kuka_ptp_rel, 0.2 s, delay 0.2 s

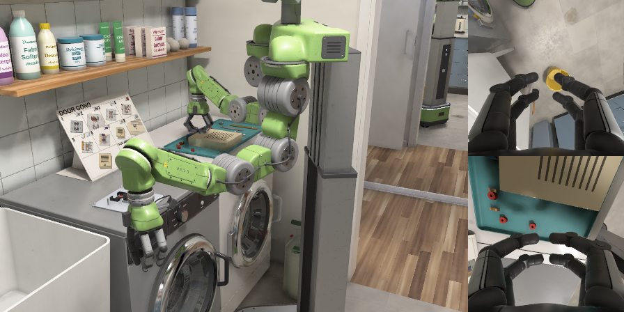R joints 53 -22 96 39 120 146 -94, 322 -527 945, 0 -2 -100, -95 32 0, 12, tips 18 -16 129, 18 12 129, -18 12 129, -18 -12 129. L joints 38 10 60 48 70 -164 -23, 450 513 950, -5 6 -100, -55 83 8, 24, tips 18 20 147, 18 -20 147, -18 -20 146, -18 20 146. Torso joints 691. Base. Camera 321 1528 1573, -7 -94 -34, -100 7 0

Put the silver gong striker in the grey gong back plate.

R: PTP_REL {A1 6.57, A2 4.28, A3 -0.95, A4 -4.71, A5 2.44, A6 -2.59, A7 -11.72}
R: GRIP(15.7)
L: GRIP(23.3)
